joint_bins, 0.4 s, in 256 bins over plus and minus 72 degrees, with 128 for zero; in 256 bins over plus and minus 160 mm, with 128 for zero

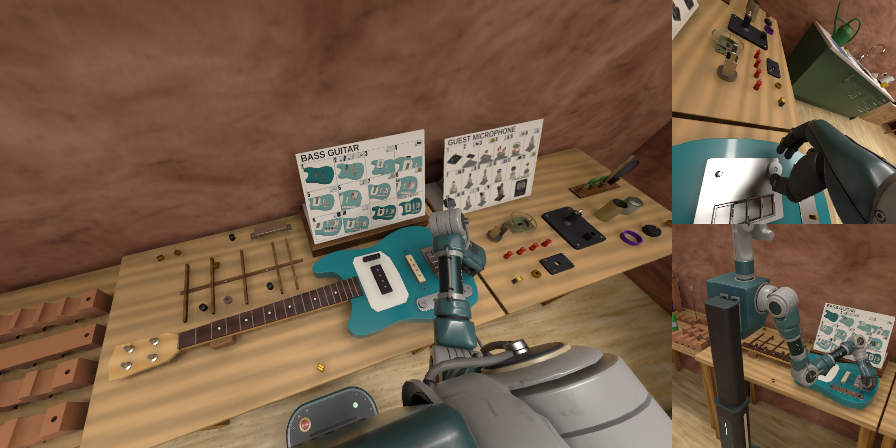R joints 5 14 26 93 -27 -104 86, 354 -488 89, 0 1 -100, -50 -87 -1, 30, tips 16 24 124, 24 69 125, 6 69 125, -10 40 66, -22 39 58. Torso joints 857. Base. Head -17 53. Camera 124 -26 770, 58 -18 -80, -30 -95 0

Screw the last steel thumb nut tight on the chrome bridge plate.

111 134 125 146 146 147 100 79 128 128 128 128 128 128 128 128 128 128 128 128 129 128 129 128 128 128 128 128 128
